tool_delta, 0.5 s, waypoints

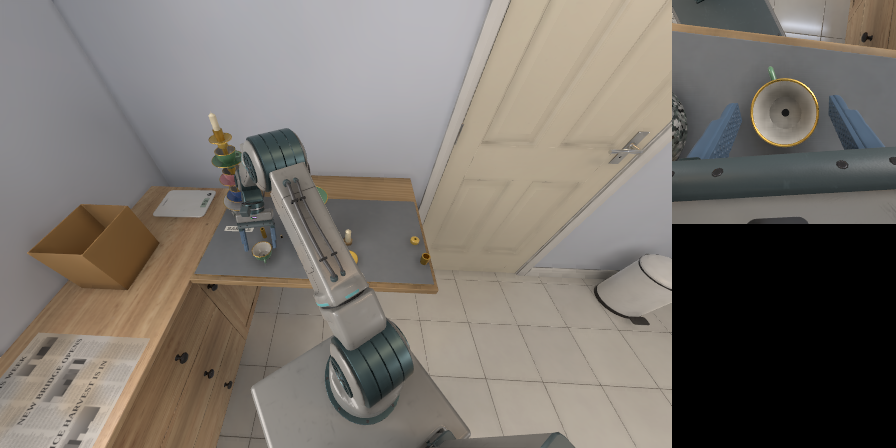R -255 662 505, 7 87 -49, -99 -1 -16, 82. Base. Head -31 48. Camera 1553, 0 74 67, 100 0 0

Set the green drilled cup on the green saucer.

R492499513500500500500 B500500500 E501500
